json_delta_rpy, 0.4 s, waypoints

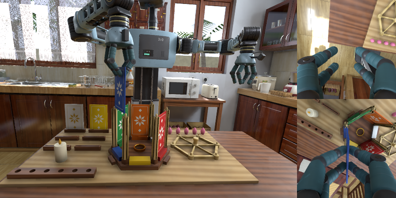R 554 -235 332, 0 0 -100, -36 93 0, 0, tips 19 -5 130, 19 9 130, -19 8 131, -19 -6 130. L 445 373 304, 0 0 -100, 0 -100 0, 32, tips 19 24 131, 19 -24 131, -19 -24 131, -19 24 131. Base. Camera 1060 -259 347, -95 24 -20, 23 97 4

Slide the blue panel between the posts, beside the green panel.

{"right": {"position": {"x": 1.2, "y": -1.6, "z": -105.3}, "rotation": {"roll": 0.1, "pitch": -0.2, "yaw": 0.9}, "thumb": {"thumb_x": 0.0, "thumb_y": 11.5, "thumb_z": -5.5}, "index": {"index_x": 0.0, "index_y": -18.3, "index_z": -9.5}, "middle": {"middle_x": 0.0, "middle_y": -19.5, "middle_z": -10.5}, "ring": {"ring_x": 0.0, "ring_y": 17.3, "ring_z": -9.5}}, "left": {"position": {"x": -0.1, "y": -0.2, "z": 0.2}, "thumb": {"thumb_x": 0.0, "thumb_y": 0.2, "thumb_z": 0.0}, "index": {"index_x": 0.0, "index_y": -0.6, "index_z": 0.0}, "middle": {"middle_x": 0.0, "middle_y": -0.6, "middle_z": 0.0}, "ring": {"ring_x": 0.0, "ring_y": -0.3, "ring_z": 0.4}}, "base": {"forward": 0.0, "left": -0.1, "turn_left": 0.0}}
